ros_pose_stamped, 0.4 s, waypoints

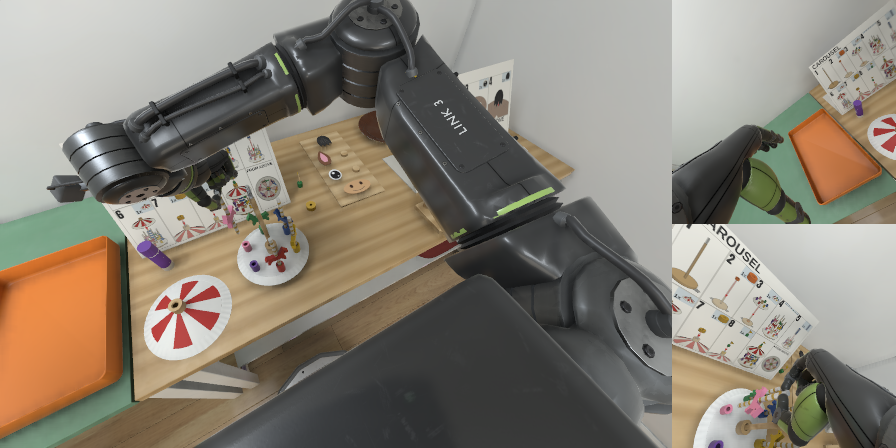R 469 10 232, 2 -20 -98, 94 -33 8, 0, tips 18 35 106, 19 54 108, 7 46 62, -10 43 56, -22 41 51. L 331 484 396, -1 0 -100, -100 0 1, 96, tips 15 12 123, 21 -106 124, 4 -106 125, -13 -107 122, -28 -104 102. Base. Head -29 54. Camera 86 -30 586, 51 -28 -81, -48 -88 0
right_pose: {position: {x: 0.4686, y: 0.0098, z: 0.2316}, orientation: {x: 0.815, y: 0.570, z: -0.050, w: 0.087}}
right_gripper: {position: 0.0000}
right_thumb: {thumb_x: 0.0178, thumb_y: 0.0353, thumb_z: 0.1060}
right_index: {index_x: 0.0188, index_y: 0.0535, index_z: 0.1080}
right_middle: {middle_x: 0.0066, middle_y: 0.0455, middle_z: 0.0624}
right_ring: {ring_x: -0.0103, ring_y: 0.0429, ring_z: 0.0557}
right_little: {little_x: -0.0217, little_y: 0.0414, little_z: 0.0507}
left_pose: {position: {x: 0.3306, y: 0.4837, z: 0.3964}, orientation: {x: 0.708, y: -0.706, z: -0.002, w: 0.003}}
left_gripper: {position: 0.0960}
left_thumb: {thumb_x: 0.0151, thumb_y: 0.0120, thumb_z: 0.1231}
left_index: {index_x: 0.0211, index_y: -0.1056, index_z: 0.1242}
left_middle: {middle_x: 0.0040, middle_y: -0.1062, middle_z: 0.1253}
left_ring: {ring_x: -0.0125, ring_y: -0.1069, ring_z: 0.1215}
left_little: {little_x: -0.0281, little_y: -0.1044, little_z: 0.1022}
base: {forward: 0.0000, left: 0.0000, turn_left: 0.000}
head: {pan: -0.498, tilt: 0.949}

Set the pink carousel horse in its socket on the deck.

right_pose: {position: {x: 0.4682, y: 0.0097, z: 0.1917}, orientation: {x: 0.835, y: 0.540, z: -0.054, w: 0.085}}
right_thumb: {thumb_x: 0.0188, thumb_y: 0.0402, thumb_z: 0.1040}
right_index: {index_x: 0.0192, index_y: 0.0492, index_z: 0.1056}
right_middle: {middle_x: 0.0066, middle_y: 0.0442, middle_z: 0.0633}
right_ring: {ring_x: -0.0105, ring_y: 0.0432, ring_z: 0.0552}
right_little: {little_x: -0.0211, little_y: 0.0409, little_z: 0.0513}
left_pose: {position: {x: 0.3304, y: 0.4827, z: 0.3968}, orientation: {x: 0.708, y: -0.706, z: 0.001, w: 0.001}}
base: {forward: -0.0001, left: -0.0001, turn_left: 0.000}
head: {pan: -0.497, tilt: 0.949}
